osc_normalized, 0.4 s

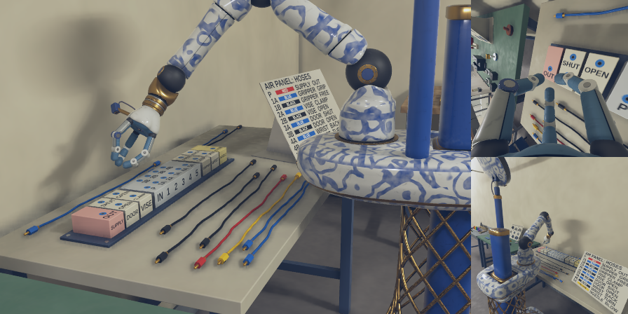R 636 242 165, 32 62 -71, -34 -63 -70, 20, tips 0 -18 146, 15 9 147, -15 9 147. Base. Camera -2 1392 530, 27 -92 -27, -96 -28 -3

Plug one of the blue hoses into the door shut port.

[0.000, 0.000, 0.000, 0.000, 0.000, 0.000, 0.73, 0.000, 0.000, 0.000, 0.000, 0.000, 0.000, 0.000, 0.000, 0.000, 0.425, 0.267, 0.003]
